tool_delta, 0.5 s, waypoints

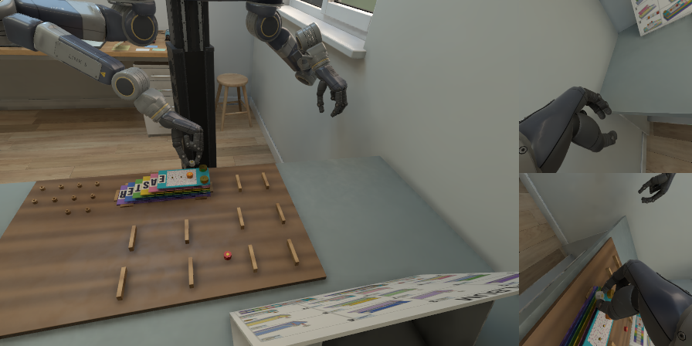R -153 441 600, 17 88 -44, 93 0 36, 4, tips 15 33 125, 16 60 126, 7 44 66, -10 42 59, -22 40 53. L 258 367 825, 8 99 -8, -73 11 67, 30, tips 15 -24 125, 24 -69 125, 6 -69 126, -10 -40 66, -21 -39 60. Base. Camera 1311, 5 62 79, 100 -8 0

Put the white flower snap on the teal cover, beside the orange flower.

R480493484519500536496t501506499i501494498m500500501r500500500l501500501 L500500500500500500499t500500500i500500500m500500500r500500500l500500500 B500500500
